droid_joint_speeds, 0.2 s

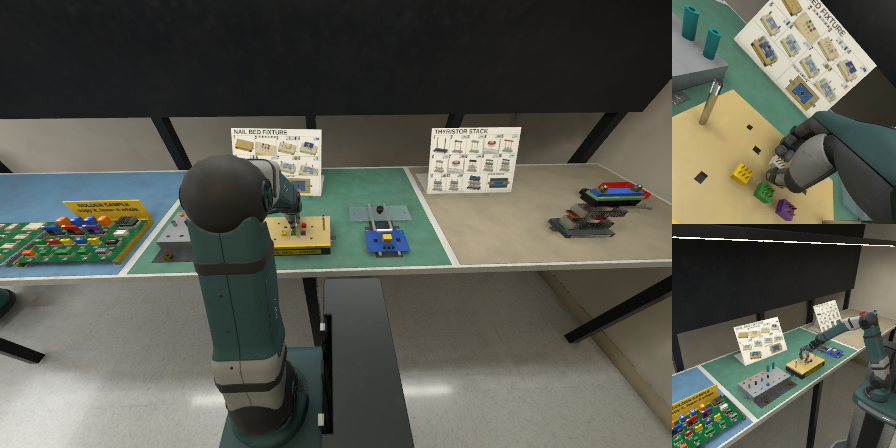R joints 90 17 116 10 0, 78 -536 67, 0 0 -100, 1 -100 0, 22, tips 16 28 124, 21 65 126, 4 65 125. Torso joints 609. Base. Head -92 43. Camera -62 90 648, -2 -73 -68, -100 3 0

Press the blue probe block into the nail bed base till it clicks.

[0.00, 0.00, 0.00, 0.00, 0.00, 0.74, -0.005, 0.002, 0.000, 0.000, 0.000, 0.000, 0.000, 0.000, 0.000, 0.000, 0.000, 0.000, 0.00, 0.00, 0.00]
